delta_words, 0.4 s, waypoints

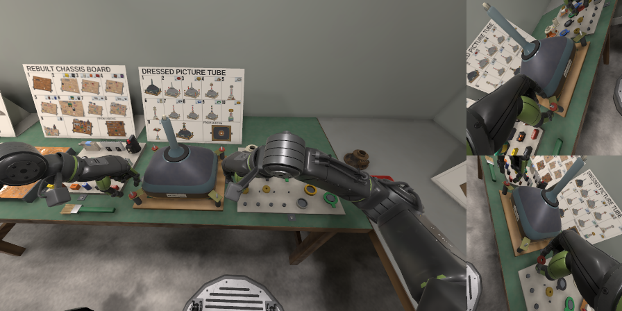R 6 414 271, 1 100 1, -68 0 73, 8, tips 15 29 125, 16 60 125, 7 45 63, -10 42 56, -22 41 51. L -304 433 273, 0 100 2, -67 1 -75, 18, tips 15 -23 124, 15 -70 125, 6 -43 74, -10 -40 66, -21 -40 60. Base. Head 2 47. Camera 524, 0 73 68, 100 0 0

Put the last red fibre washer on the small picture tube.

R left 49 down 7 away 1 tipaway 0 close 8t502512497i501490497m500499500r500499500l501499501 L right 0 open 1t500500500i499500500m500500500r500500499l500500499 B500500500
